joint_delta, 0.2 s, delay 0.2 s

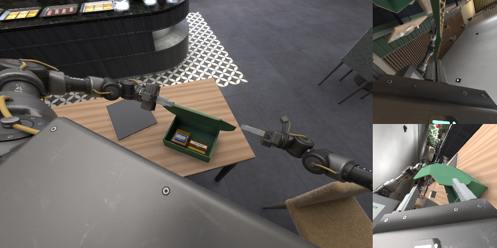R joints 65 36 -115 85 26 43 -59, 498 -58 221, -5 100 0, 58 3 -81, 85. L joints 56 69 -96 101 7 55 14, 434 259 280, 6 -100 -1, 74 4 67, 2. Torso joints 867. Base. Head 26 58. Camera 112 30 748, 48 23 -85, 44 -90 0

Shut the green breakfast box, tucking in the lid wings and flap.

L491503471507525497307498 B500500500
